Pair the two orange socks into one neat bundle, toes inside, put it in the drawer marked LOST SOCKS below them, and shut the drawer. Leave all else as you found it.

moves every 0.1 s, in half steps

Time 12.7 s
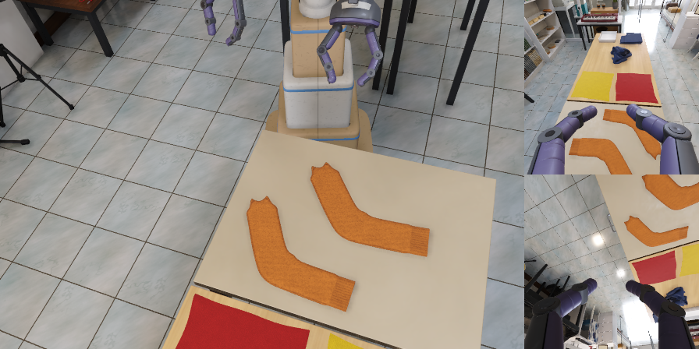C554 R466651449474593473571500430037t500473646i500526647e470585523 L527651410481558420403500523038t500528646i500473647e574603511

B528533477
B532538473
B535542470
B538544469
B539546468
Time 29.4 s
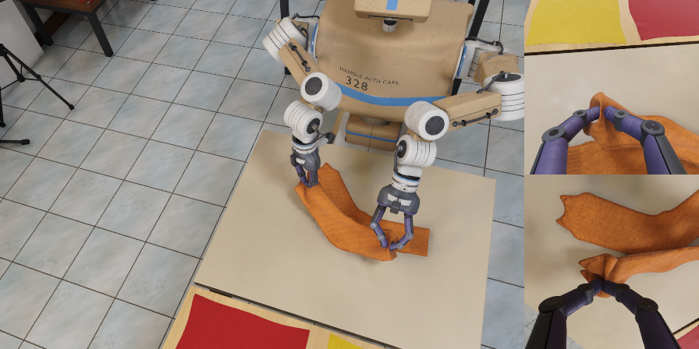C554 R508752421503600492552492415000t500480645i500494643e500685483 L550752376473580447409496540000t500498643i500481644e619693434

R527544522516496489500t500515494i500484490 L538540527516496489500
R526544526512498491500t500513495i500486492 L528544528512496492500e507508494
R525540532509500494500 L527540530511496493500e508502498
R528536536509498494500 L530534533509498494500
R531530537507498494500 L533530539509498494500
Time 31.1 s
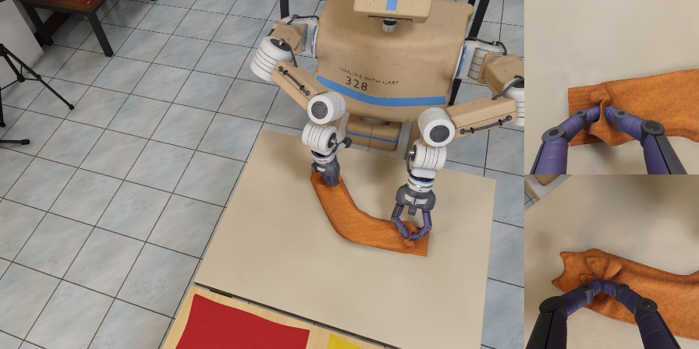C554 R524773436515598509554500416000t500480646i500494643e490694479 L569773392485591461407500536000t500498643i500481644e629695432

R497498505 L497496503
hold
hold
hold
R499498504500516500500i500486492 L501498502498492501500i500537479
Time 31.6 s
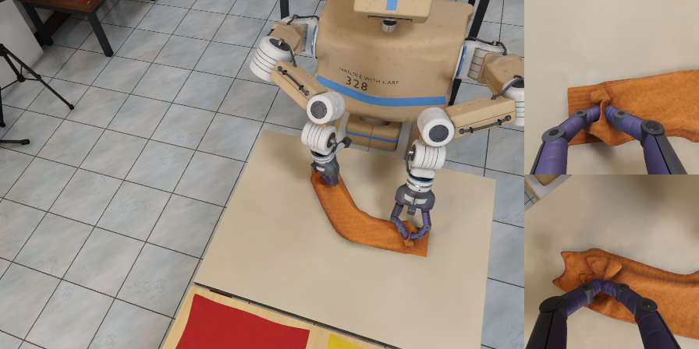C554 R524773436515599509553500415000t500480646i500494643e489694479 L569773392485591461406500535000t500498643i500481644e629694432

R498498507500532500500t500508497i500497497e485496506 L502496501498486501500t500489492i500527488
R495498512500526500500t500497499i500520502 L506496500500488500500t500514501i500506498
R492496517t500489500i500535503 L512496499t500527503i500490502
R493496521t500486501i500536503 L517496495t500532503i500485503
R491496521t500490501i500524502 L517496495t500525502i500483503
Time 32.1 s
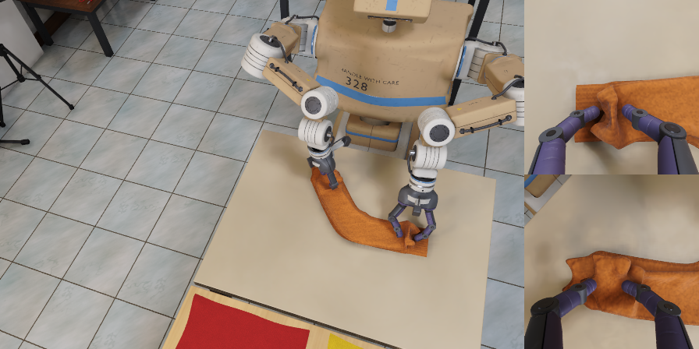C554 R522773439516599507540500408038t500470646i500525646e484693482 L571773391488591460404500529036t500526646i500474646e629695432

R491496521i500510500 L518496497t500511500i500492501
R493496519i500503500 L516498498t500502500
R495498514 L510498499
hold
hold
hold
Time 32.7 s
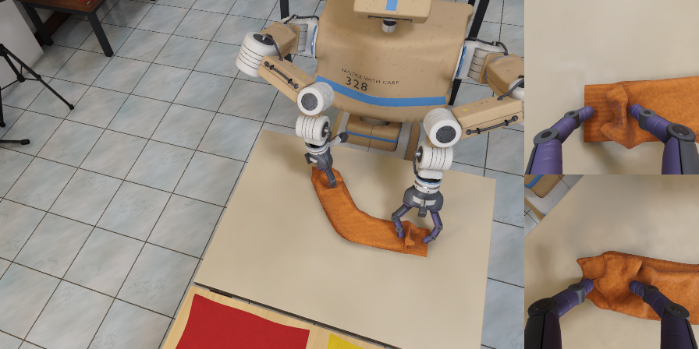C554 R521773442516598507540500408046t500468646i500531646e480692483 L574773390488591460404500529047t500532646i500469646e632695431

R501510502 L501510502
R501522502 L501520502
R501518502 L501516502
hold
Lt500500501
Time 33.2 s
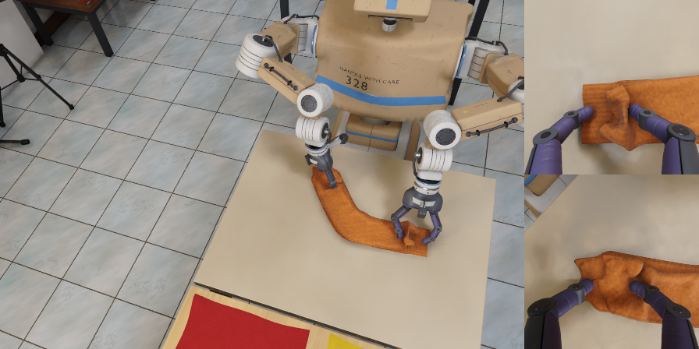C554 R521774442516598506540499408046t500468646i500530645e480694483 L574774391487590459404499529047t500531645i500468646e632696431

Rt500504499i500495500 Li500501501
Rt500510498i500487498 L501510502t500496501i500504501
R499512502t500520495i500473493 L499510502
R500510500t500528489i500460483 L497510503t500495500i500505500
R501508496t500527489i500463482 L497510503t500495500i500505500
R503502495t500520491i500473486 L497510503t500495500i500505500
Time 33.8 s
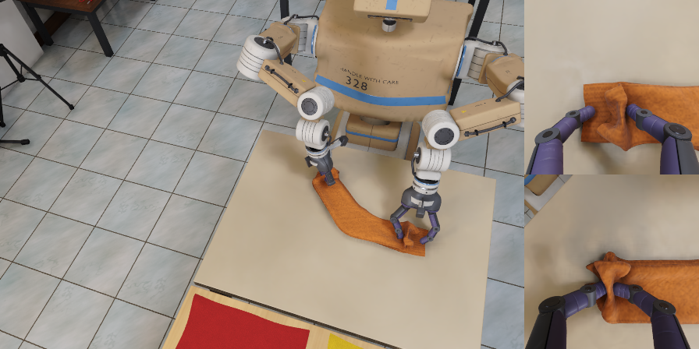C554 R521776441516598507540500408002t500488640i500507639e481695482 L573774391487590459404499529040t500527646i500471646e632696431

R503500495t500519492 L497510503i500505500
R503502495t500520491i500473485 L495510504t500496500i500505500
R502502493t500521490i500472484 L495510504t500496500i500505500
R502504493t500522490i500472483 L495510504
R502504493t500522489i500471482 L497510503t500497501i500499500
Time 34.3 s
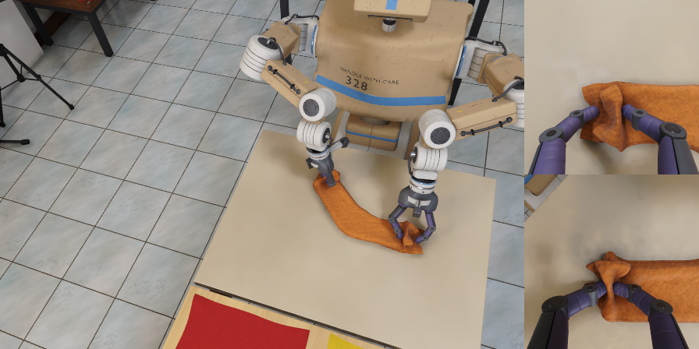C554 R522775440516598507540500408002t500488642i500507641e483694481 L571774391487590459404500529029t500521645i500476646e630696431

R502504493t500523489 L497510503t500497501
R504504493t500523488i500470481 L495510504
R502504493 L495510504t500497501
R502506493t500524487 L495510504t500498501i500499500
R503506495i500469480 L495510504t500498501
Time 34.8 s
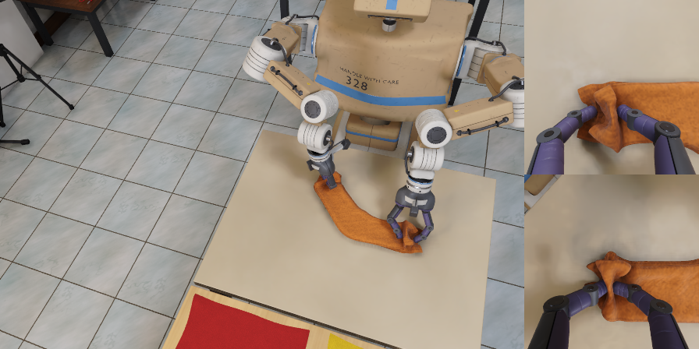C554 R522775438516598507540500408002t500489642i500507642e485695480 L569774392487590459404500529026t500514645i500473646e628696431

R503506495 L495510504t500498501
R502506493 L497510505t500498501i500499500
R503506495 L499510502t500498502
L501510502
Lt500498501i500499500
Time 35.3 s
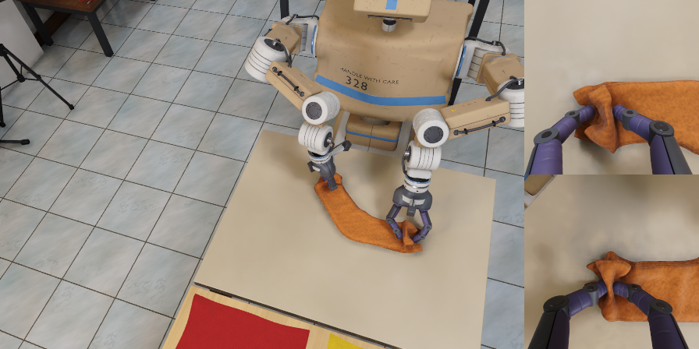C554 R523775437516598507540500408002t500489642i500507642e486695480 L568774392487590459404500529022t500509645i500470646e627696431

Lt500499499i500506499
Lt500490495i500521495
Lt500503501i500504501
R502502499 Lt500506503i500502502
R505484495488496495500 Lt500503502i500502501
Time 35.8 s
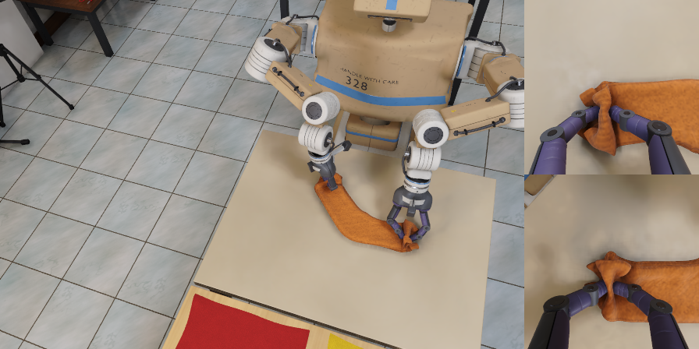C554 R523775437516598507540500408002t500489643i500507642e486695480 L568775392488590459404500529009t500505643i500479645e627696431

R509460487478490489500 Lt500490496i500520493
R513446478474488486500i500468479 Lt500479488i500535482
R517446471474488486500 Lt500476485i500538478
R522456461476488488500 Li500537478
R525466456476490488500e497496503
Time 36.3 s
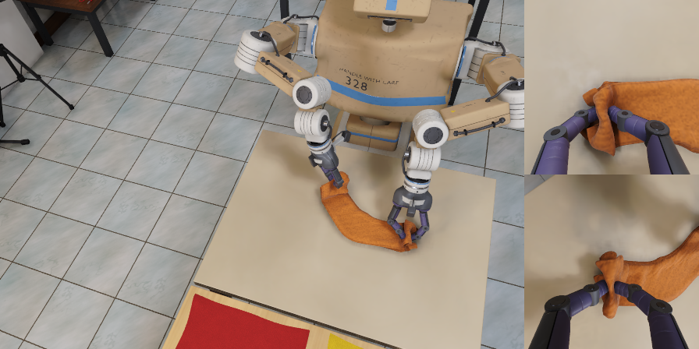C554 R527764429526596489547477415002t500489643i500508642e479691484 L568775392488590459404500529002t500502642i500483644e627696431

R528478451476488488500e498504499 Lt500478486
R528490449475488486500
R528506449474488486500t500524487
R526518451474490486500
R521534463478490487500i500467478
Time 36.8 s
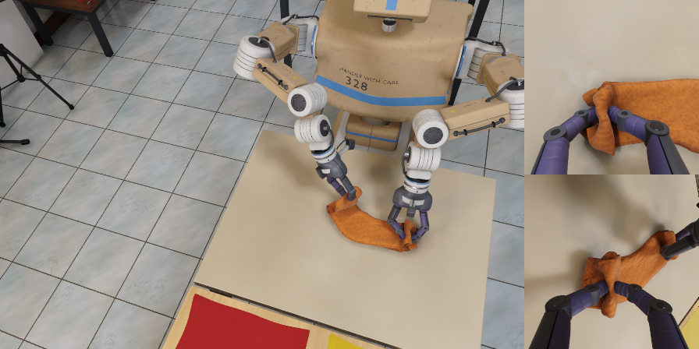C554 R533763417537589474552457426002t500490643i500508643e477696482 L568775392488590459404500529002t500502642i500483644e627696431

R515546473483492490500t500524486
R507534488
R503514497496500499500
Li500538478
hold
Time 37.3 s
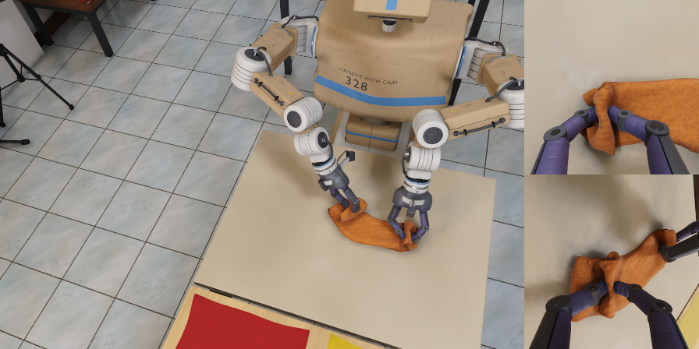C554 R536770411543584467552447433002t500490643i500508643e475702481 L568775392488590459404500529002t500502642i500483644e627696431

hold
R502496499t500516491i500476486
R504494499t500498499i500498498
R505490496t500483502i500518503
R505488495t500480503i500522504
R507486494t500482503i500523504
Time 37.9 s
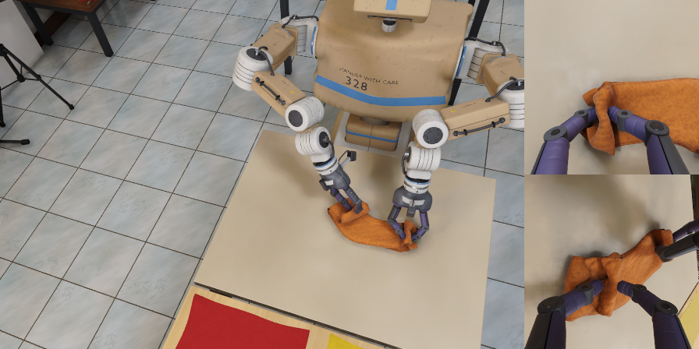C554 R537769410543584467552447433026t500477645i500519645e476701480 L568775392488590459404500529002t500502642i500483644e627696431

R507486494t500492501i500511501
R507490496i500503500
R504490499
R496472507497500497500t500501500
R486452518493500496500
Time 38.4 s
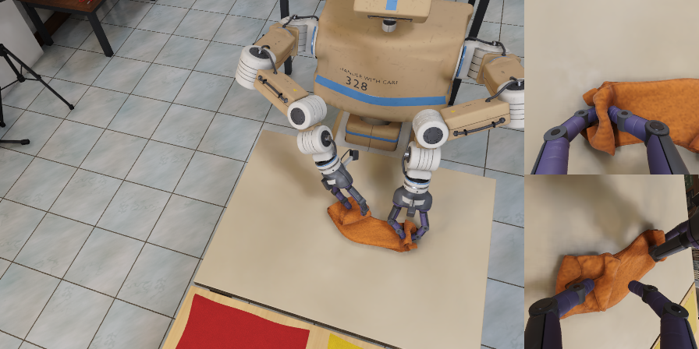C554 R538766409543584467552447433044t500469646i500530646e477700481 L568775392488590459404500529002t500502642i500483644e627696431

R474444528492496494500e457474532
R461448533495490495500
R442460539497482497500
R423474546499476498500
R416484550500472500500
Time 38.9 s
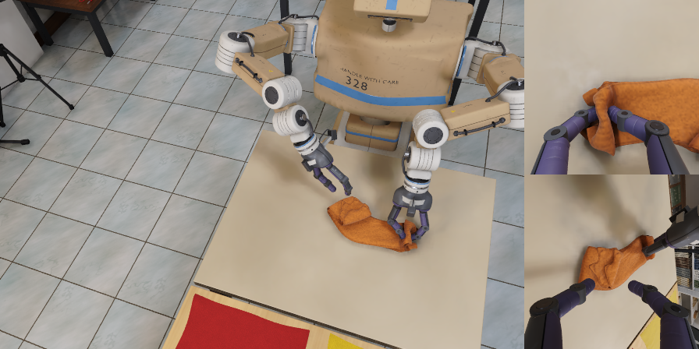C554 R525754418550580467556441442043t500470646i500529646e463695491 L568775392488590459404500529002t500502642i500483644e627696431

R414484550501470502500
R414484548502468501500
R414486548502470501500
R416486548502470501500e486480531
R414486550502470501500e495476526
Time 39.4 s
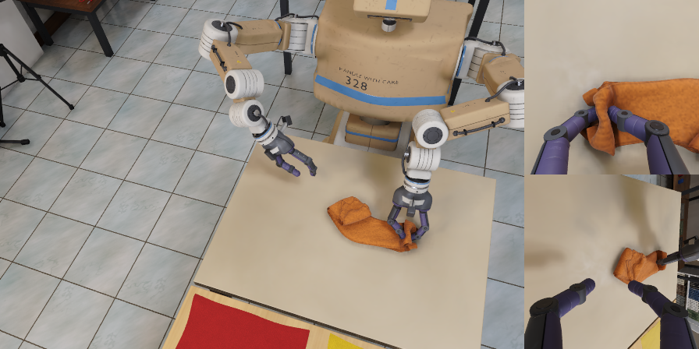C554 R503750431556580482570442459043t500470646i500529646e454693502 L568775392488590459404500529002t500501642i500483644e627696431

R416484550502470501500e505474517
R419486547501472502500e511474511
R448488531501480502500
R480494512
hold
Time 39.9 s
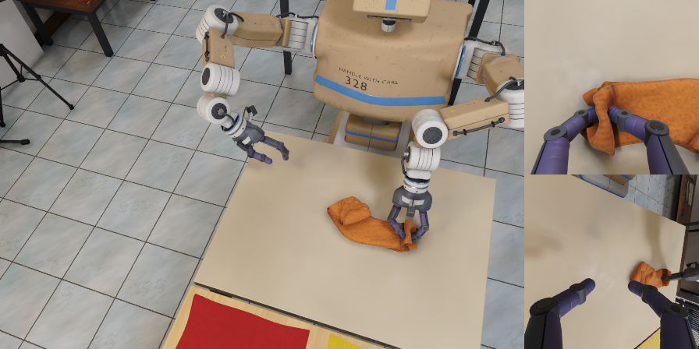C554 R487748440559581493577442473043t500470646i500529646e454688506 L568775392488590459404500529002t500501642i500483644e627696431

R502498501
hold
hold
hold
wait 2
L496478507505512505500
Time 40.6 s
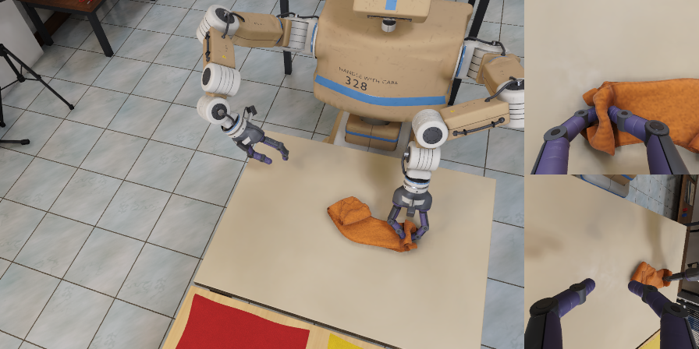C554 R487748440558581494577442472043t500470646i500529646e454687506 L568775392488591459404500529002t500501642i500483644e627696431

L485448512511524509500
L474432518512530513500t500477485
L465436524510528514500i500538477
L454444529509526512500
L449454533511524509500
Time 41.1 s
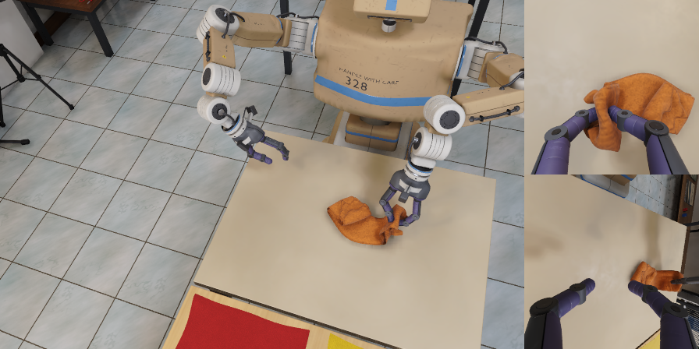C554 R487748440558581494577442472043t500470646i500529646e454687506 L560761397471592472414488549002t500502643i500484644e631691433

L443464534511524509500t500476484
L442472537509524512500
L438482538509526512500
L438492538509526512500
L440510537511528511500
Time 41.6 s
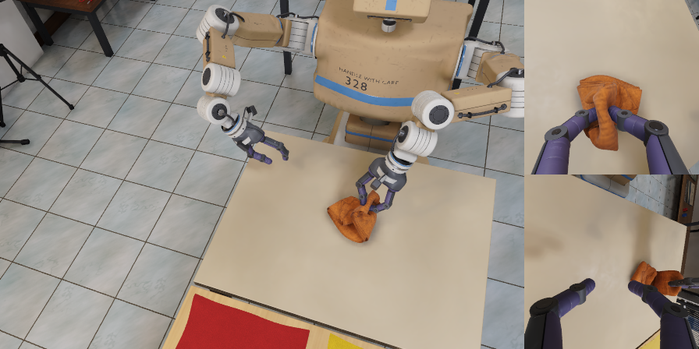C554 R487748440558581494577442472043t500470646i500529646e454687506 L542756408457590490430474567002t500502643i500484644e624691434

L445526534512528513500
L455544527509522512500
L468554521506516509500
L485538512
hold
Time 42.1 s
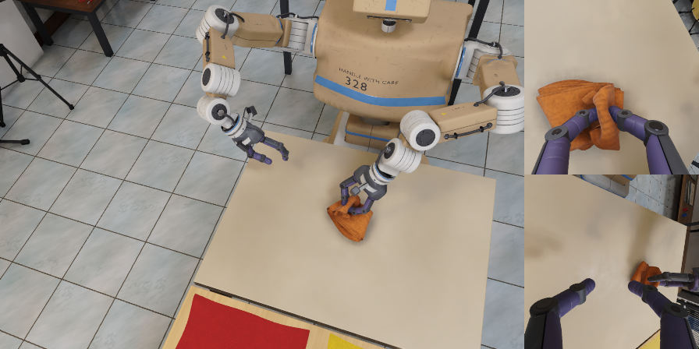C554 R487748440558581494577442472043t500470646i500529646e454687506 L532766413451587502442466574002t500502643i500484644e619700431

hold
hold
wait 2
L504498501
L506498500
hold
